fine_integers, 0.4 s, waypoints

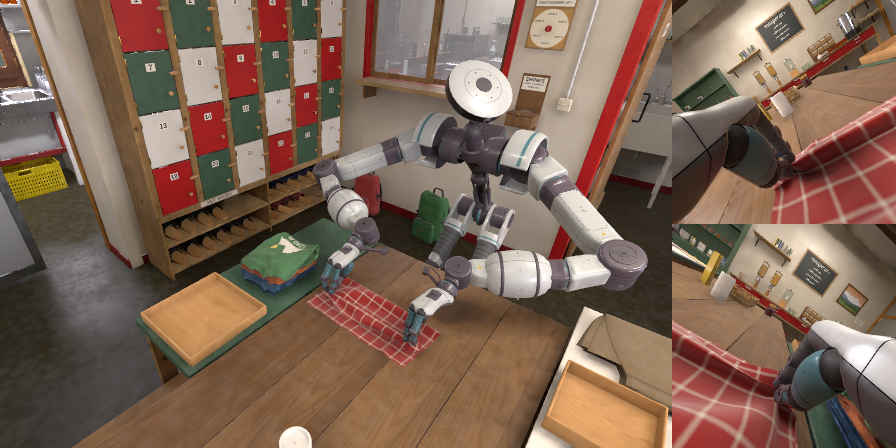R 818 -121 43, 50 -1 -87, 87 -1 50, 0, tips 20 46 154, 29 61 154, 6 60 155. L 818 202 44, 50 0 -87, -87 0 -50, 0, tips 20 -48 153, 31 -63 155, 6 -57 153. Base. Camera 1568 564 902, -64 -57 -51, -67 74 2
81794,-12144,4312,19396,19077,5109,0,2014,4556,15443,2928,6095,15430,580,5980,15461,81842,20239,4398,-19256,19258,-5149,0,2032,-4770,15339,3122,-6299,15492,639,-5735,15304,0,0,0

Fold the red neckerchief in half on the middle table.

81908,-12305,3477,19506,19337,4926,0,2299,6484,14822,2875,5061,15066,627,5598,15243,82132,20194,3506,-19476,19454,-4933,0,2232,-6185,14879,2887,-5179,15051,650,-5593,15228,1,0,3
